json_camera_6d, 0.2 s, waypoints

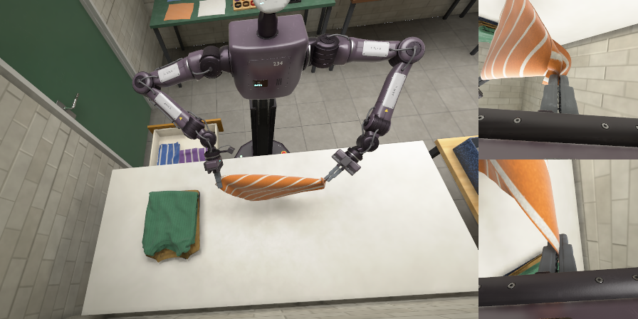R -84 112 991, 22 95 22, -11 25 -96, 2. L 380 80 961, -67 71 23, 61 70 -37, 2. Base. Camera 2014, -9 -45 -89
{"right": {"position": [-0.084, 0.112, 0.991], "rotation": [0.971, -0.185, -0.155, -0.107, 0.247, -0.963], "gripper": 0.002}, "left": {"position": [0.380, 0.080, 0.961], "rotation": [0.427, 0.104, 0.898, 0.613, 0.697, -0.372], "gripper": 0.002}, "base": [0.000, 0.000, 0.000]}

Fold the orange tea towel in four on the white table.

{"right": {"position": [-0.084, 0.111, 0.992], "rotation": [0.970, -0.188, -0.154, -0.105, 0.245, -0.964], "gripper": 0.001}, "left": {"position": [0.380, 0.079, 0.961], "rotation": [0.427, 0.104, 0.898, 0.614, 0.696, -0.373], "gripper": 0.000}, "base": [0.000, 0.000, 0.000]}
